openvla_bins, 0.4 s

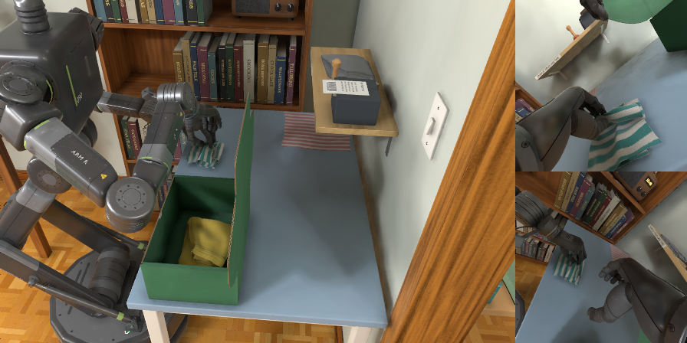R -168 -111 1211, 2 73 69, 40 -63 66, 65, tips 15 7 124, 21 87 125, 4 87 126, -13 87 121, -27 89 109. L -174 -92 1438, 51 72 47, -85 32 43, 1, tips 16 -41 122, 21 -57 125, 4 -57 124, -12 -53 122, -28 -56 109. Base. Camera 1623, 1 -78 -62

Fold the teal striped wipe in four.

128 128 128 128 128 128 174 128 128 128 128 128 128 128 128 128 128 128 128 128 128 128 127 127 127 130 122 135 92 127 146 131 128 114 130 128 116 129 128 115 128 128 116 128 128 128 128
